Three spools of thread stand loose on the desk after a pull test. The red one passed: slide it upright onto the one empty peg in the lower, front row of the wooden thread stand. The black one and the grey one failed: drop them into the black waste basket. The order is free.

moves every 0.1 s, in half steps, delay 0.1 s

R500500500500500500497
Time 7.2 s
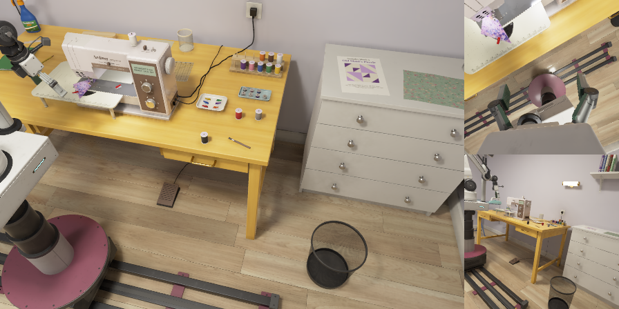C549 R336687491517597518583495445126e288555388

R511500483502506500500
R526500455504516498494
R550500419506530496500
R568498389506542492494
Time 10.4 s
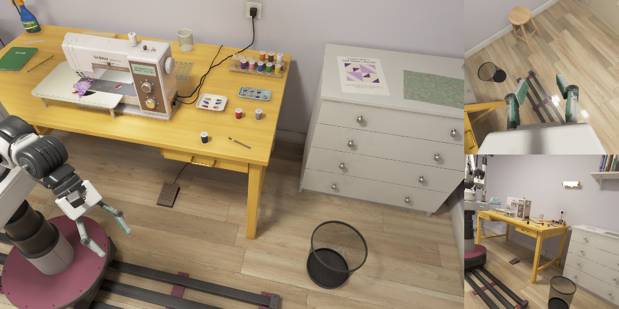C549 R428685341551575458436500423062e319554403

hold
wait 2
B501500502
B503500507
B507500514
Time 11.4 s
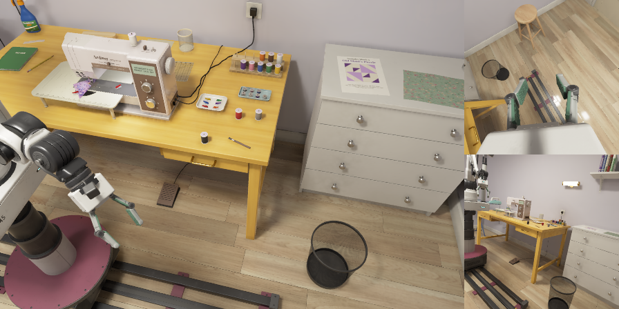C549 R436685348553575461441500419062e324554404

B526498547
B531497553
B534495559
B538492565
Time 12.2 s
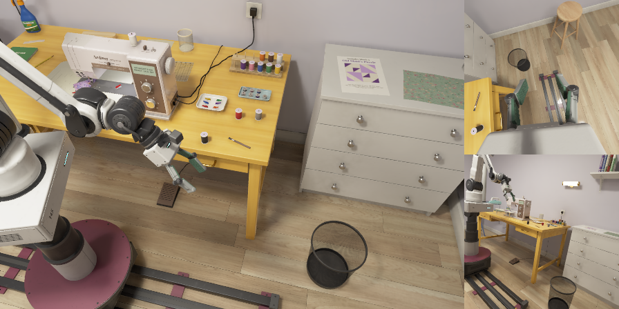C549 R476685391563575480470500405062e353554407

B550476583
B551472585
B551468587
B549464588
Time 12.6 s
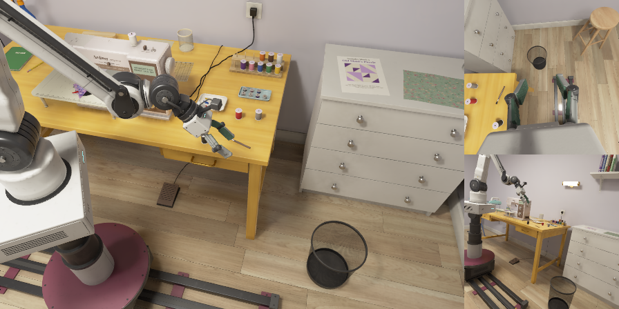C549 R498685423565575496494500400062e374554409

B547460588
B545458588
B542456587
B537454586
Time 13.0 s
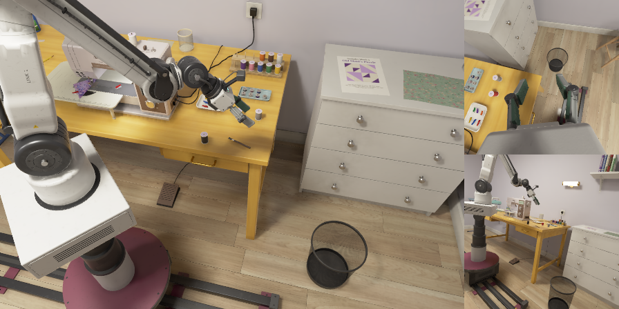C549 R513685455564576512519500402062e396554410

B533454584
B529454582
B524455579
B520457575
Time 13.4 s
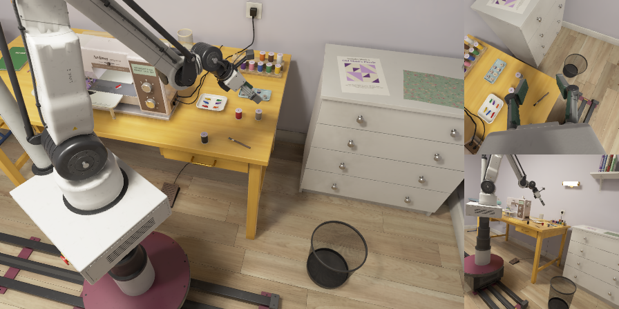C549 R517685483559576528543500410062e415554411

B517459571
B513462567
B510465562
B507469556
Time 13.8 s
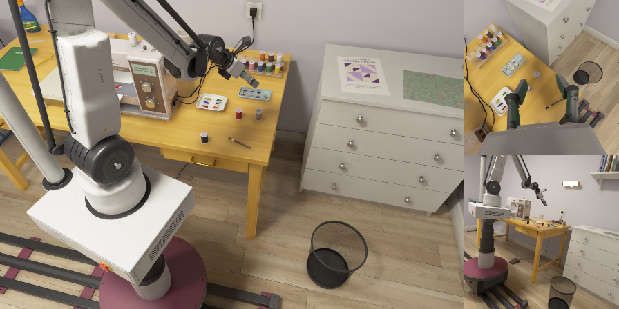C549 R514685502552576540561500420062e429554411

B505473550
B503476544
B502480538
B502484532
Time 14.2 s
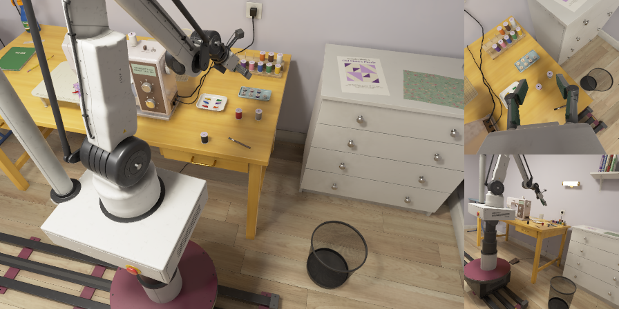C549 R507685513546575547572500430062e436554410

B501488525
B500491518
B500495510
hold
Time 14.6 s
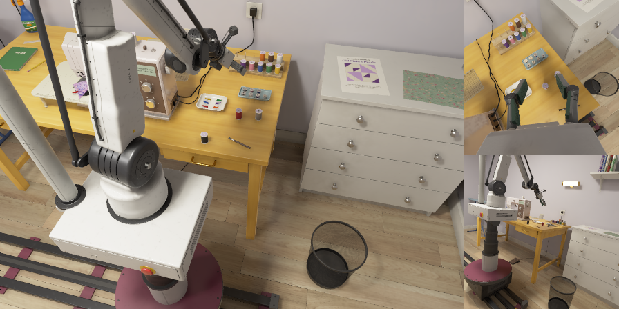C549 R502685518542575551577500436062e440554410

hold
hold
hold
hold
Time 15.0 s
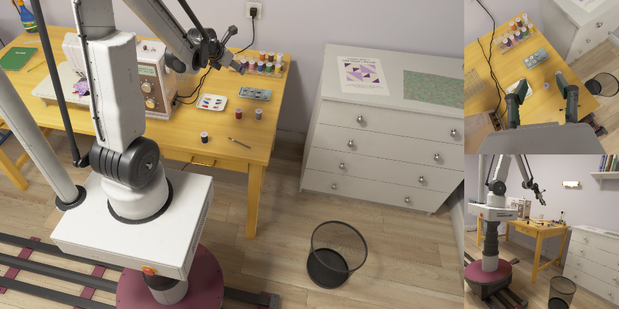C549 R501685518541575551578500437062e440554410

hold
R500504500
R500514500e500514500
R500528500e500528500
R500542500e500544498
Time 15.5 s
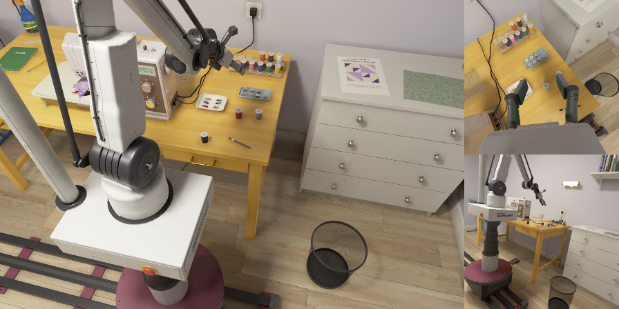C549 R501686518541575551578500437062e440554410

R500554500e502552502
R500564500e503556510
R500562500e504556508
R500560500e504556506
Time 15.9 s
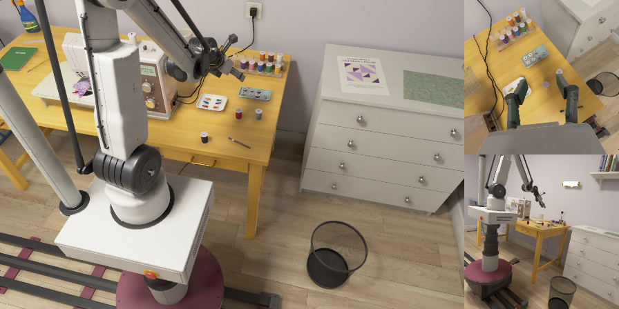C549 R501694518541575551578500437062e440562411

R500556500e500556502
R500556500e500556502
R500556500e500556500
R500556500e500556500
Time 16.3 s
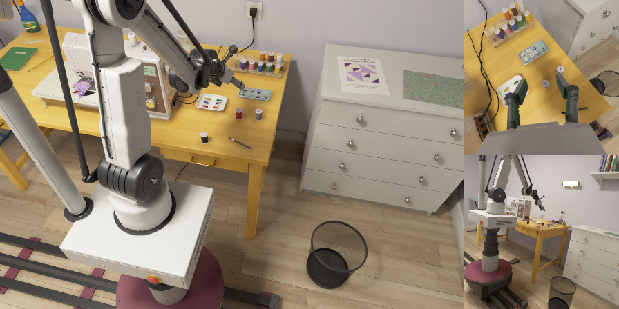C549 R501704519541575551578500437062e441572412

R500556500e500556500
R500554500e500554498
R500552500e498552498
R500552500e500552500
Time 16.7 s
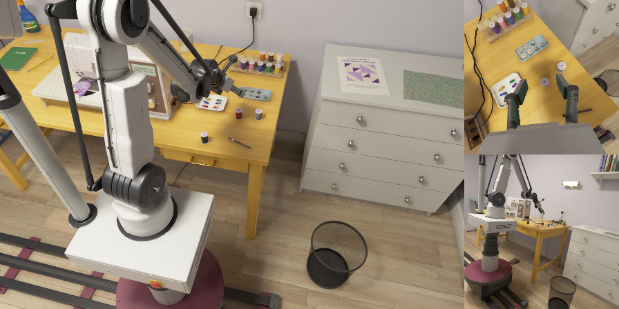C549 R501713518541575551578500437062e441581412

R500550500e498552498
R500552500e498554498
R500550500e496554494
R500544500e495552488
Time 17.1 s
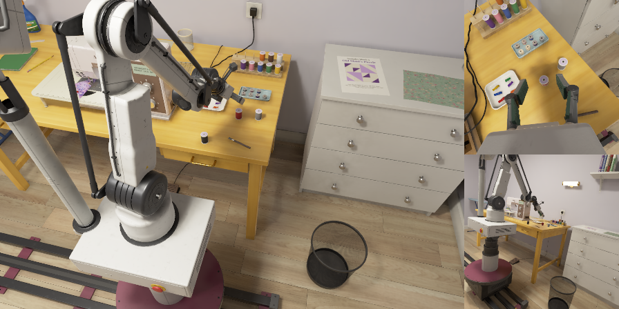C549 R501722518541575551578500437062e441590411

R500530500e495540488
hold
R500506500
hold
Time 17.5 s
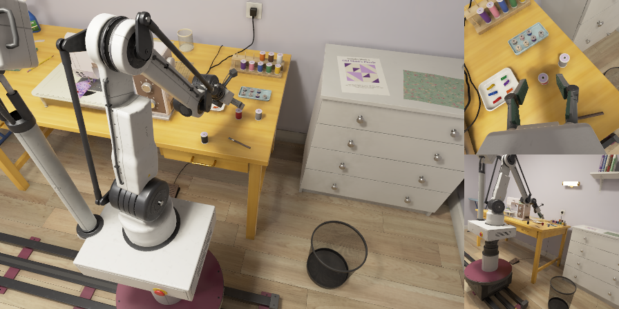C549 R501728518541575551578500437062e440597410

hold
hold
R500504500
R504524502
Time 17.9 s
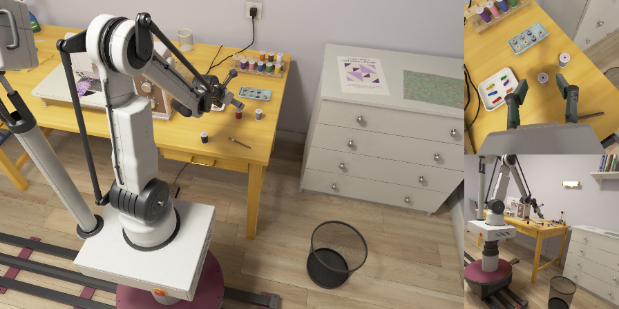C549 R501728518541575551578500437062e440597410

R508546508
R515562515
R519566521
R519560521
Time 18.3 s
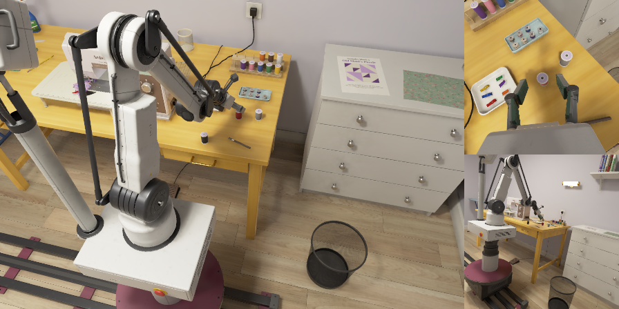C549 R503735520542575551578500437062e443599416

R517548521
R511530513
hold
R502506502
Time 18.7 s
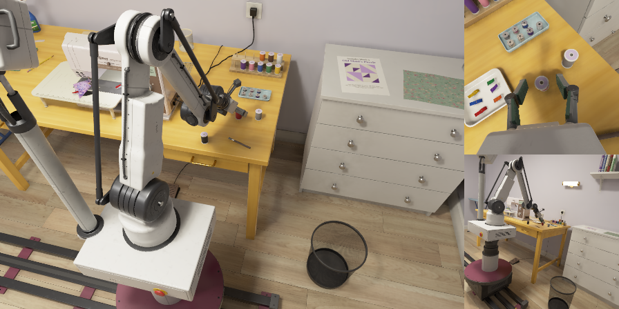C549 R505742523541575551578500437062e449603427

R500502500500500500478
hold
R500500500
hold
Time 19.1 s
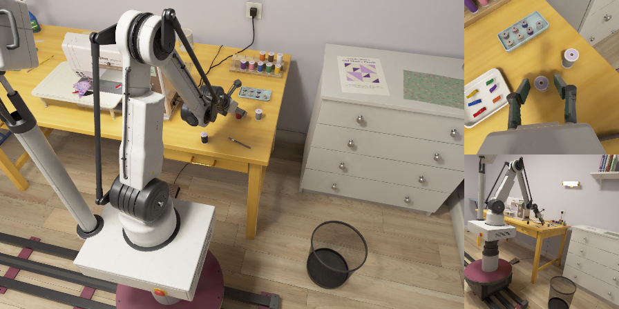C549 R505743523541575551578500437046e449603428

hold
hold
R500500500500500500481
hold
hold
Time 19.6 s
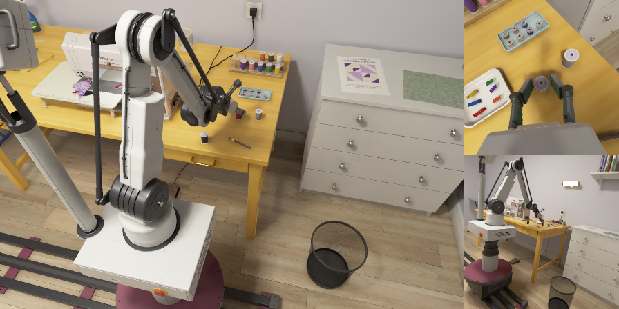C549 R506743523541575551578500437035e449603428

hold
hold
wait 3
R500472500
R500444506
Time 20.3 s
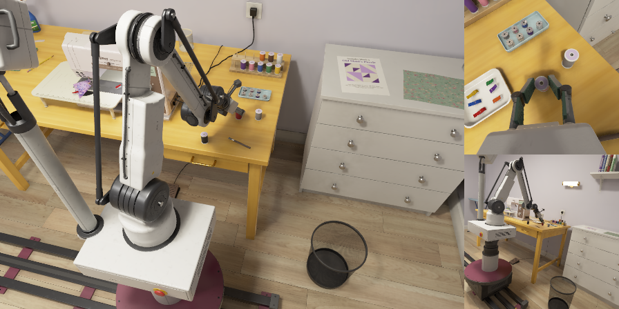C549 R506743523541575551578500437029e449603428

R498412530500498500500
R496402562500494500500
R496422604500490500500
R494452634502488500500
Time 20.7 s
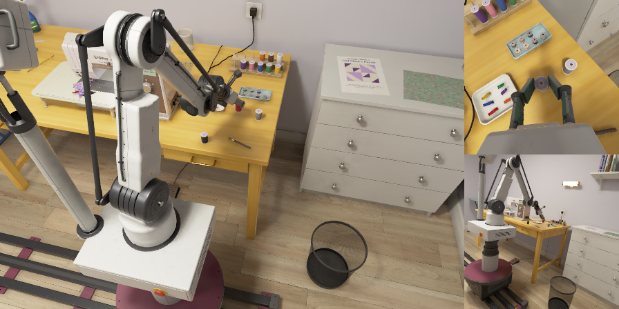C549 R505731527541576551578500438029e445600419

R495482656502488498500
R493496662502488498500
R493502662502488500500
R493504662502488500500
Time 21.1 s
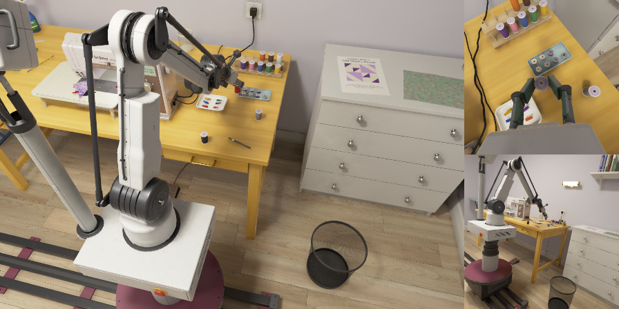C549 R504725550538576553582500443029e446603428

R493504662502488500500
R493504662502490500500
R493504662502490500500
R493504662502490500500
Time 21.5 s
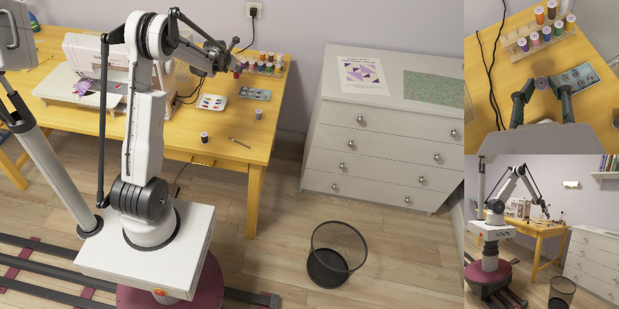C549 R503726577534576556585500448029e449611445

R493504656
R493504648502492500500
R495504622
R497504592
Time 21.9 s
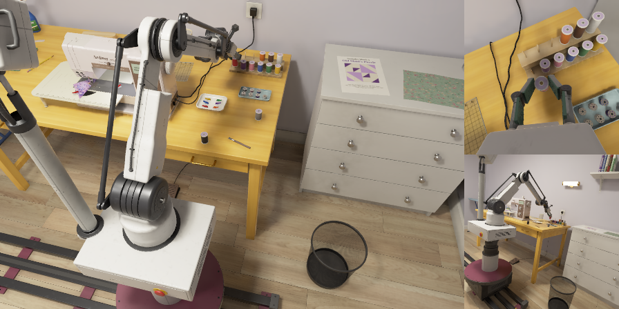C549 R502726603531576557588500452029e451623461

R499502552
R499502524502498498500
hold
hold
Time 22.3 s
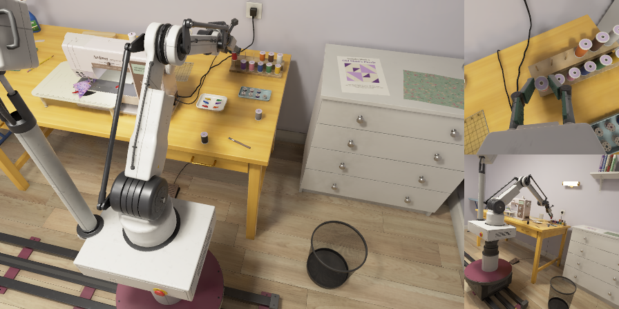C549 R502727615530576558588500453029e452630468

hold
R500502500
R502506500
R502510500
R504512500
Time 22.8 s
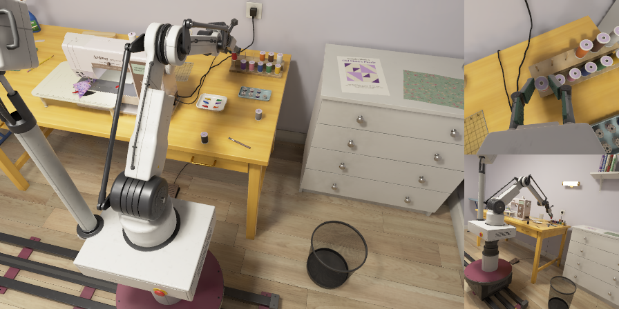C549 R502727615531575558589500454029e452630468

R502514500
R502514500
R500514500
R500514500
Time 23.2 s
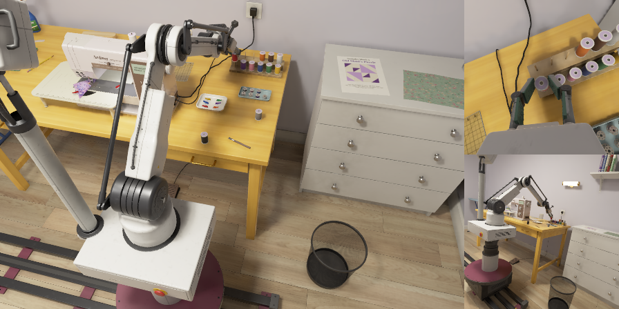C549 R502729615530575558589500454029e452631469

R500514500
R500514500
R500514500
R500514500
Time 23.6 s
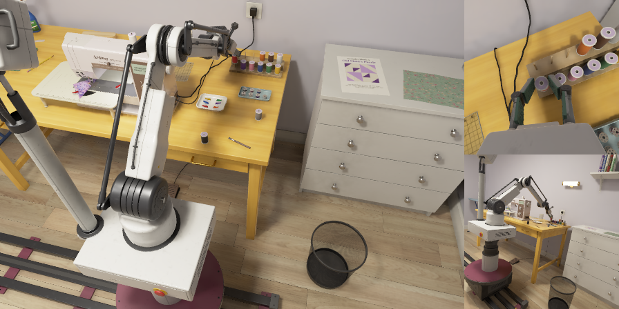C549 R502732615531575558589500454029e453632469

R500514500
R500514500
R500514500
R500514500
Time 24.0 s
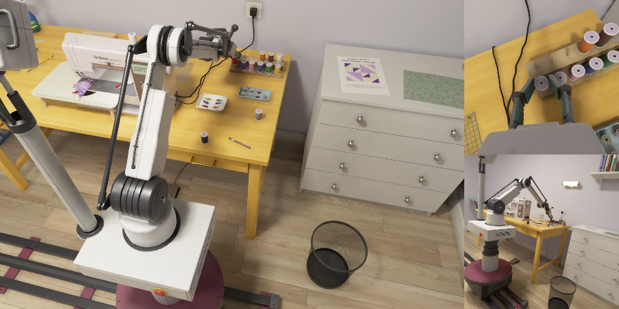C549 R502734615531575558589500454029e453633470

R500514500
R498514500
R498514500
R498514500
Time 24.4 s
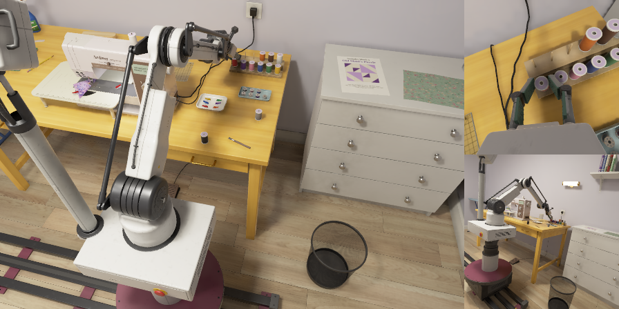C549 R502736615531575558589500454029e453634471

R500512500
R500512500
R500510500
hold
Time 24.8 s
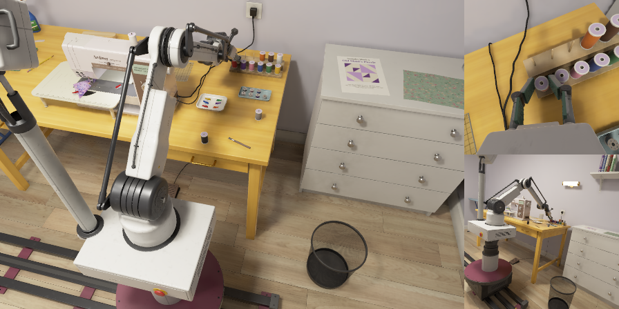C549 R502738615531575558589500454029e453635472

hold
hold
R500500500500500500510
hold
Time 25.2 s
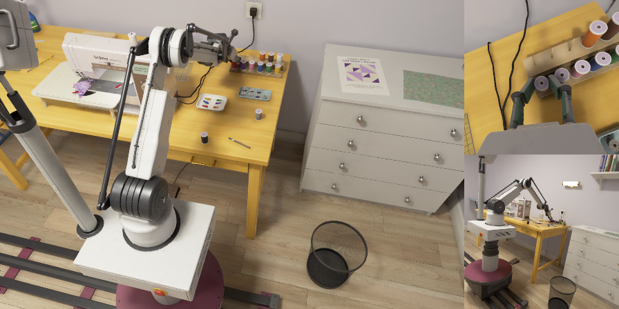C549 R502739615531575558589500454029e453636472

R500496500
R500474500
R502448494
R508432466498502502500
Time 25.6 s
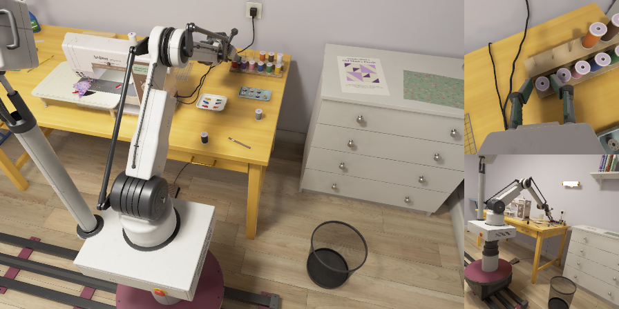C549 R502737616531575558589500454040e453635472

R514434431498504502500
R522454391498508502500
R526476361498510500503
R531494342498512500500
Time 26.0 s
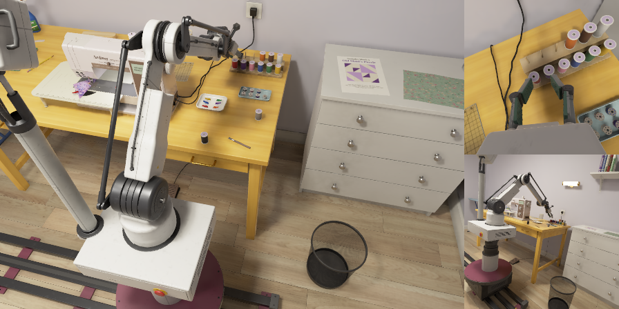C549 R504727604531576557587500452040e452626463

R532504332498512502507
R534508328498514502500
R534510328498514502504
R534510328496516502500
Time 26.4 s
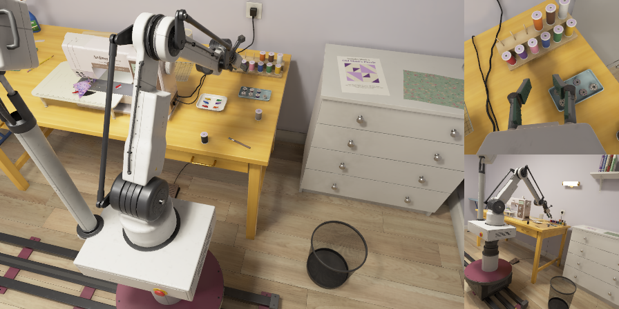C549 R510728576535576554584501446050e452614448

R534510326496516502504
R534510326496518502500
R534510326496520502504
R534510330496520502500
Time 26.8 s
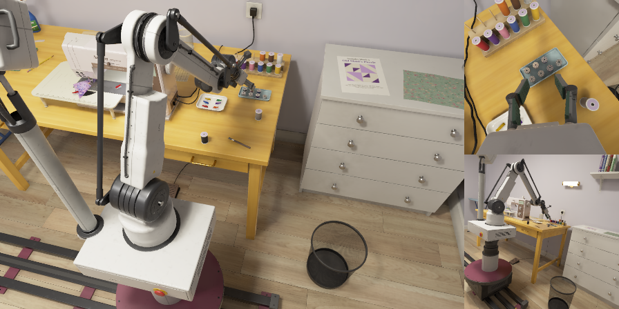C549 R515729547539577550579501438058e451606433

R531510340496520502500
R528508365496518502500
R520506397496514500500
R514504439
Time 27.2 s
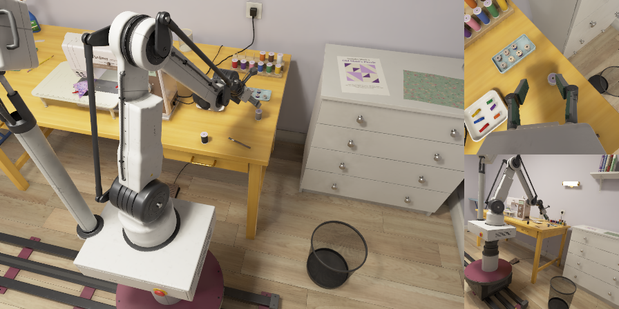C549 R520731522543578545572501430060e448600420

R506502470498504500503
hold
hold
hold
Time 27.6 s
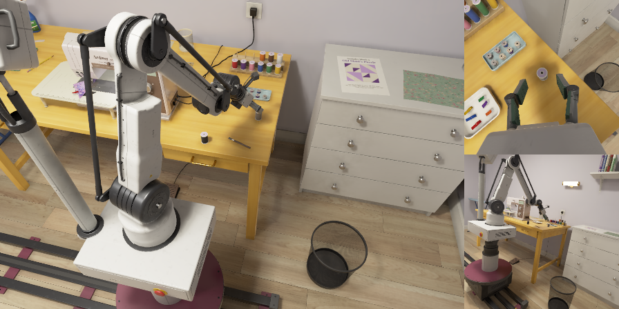C549 R521731516544579543570500428063e448599416

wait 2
R510518509
R519536517
R527550526
R529554526
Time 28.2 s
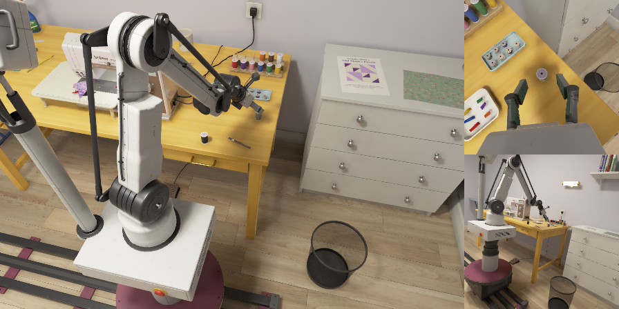C549 R522733517544579543570500428063e449600419

R525550523
R523546519
R515530513
hold
